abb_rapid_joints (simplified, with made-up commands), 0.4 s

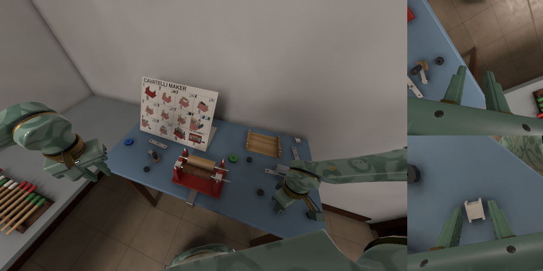R joints 87 75 -130 132 -142 75 -152, 231 -337 20, -16 -4 -99, -28 96 1, 39. L joints 123 57 -126 125 -111 83 -122, 393 260 195, 1 -1 -100, -32 95 -1, 28. Torso joints 332. Base. Camera 146 -15 587, 66 -13 -74, -19 -98 0
T_ROB_R: MoveAbsJ [87.0,75.5,-129.6,131.8,-142.0,74.5,-152.2], v10, fine, tool0;
T_ROB_R: g_MoveTo 38.7;
T_ROB_L: MoveAbsJ [122.5,57.4,-126.0,125.2,-110.8,83.2,-122.0], v10, fine, tool0;
T_ROB_L: g_MoveTo 27.7;
Set_torso [332.2];
Set_base [0.0,0.0,0.0];

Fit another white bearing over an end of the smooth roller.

T_ROB_R: MoveAbsJ [87.5,75.8,-129.5,132.2,-141.7,75.1,-152.6], v10, fine, tool0;
T_ROB_R: g_MoveTo 0.0;
Set_base [0.1,0.0,0.0];
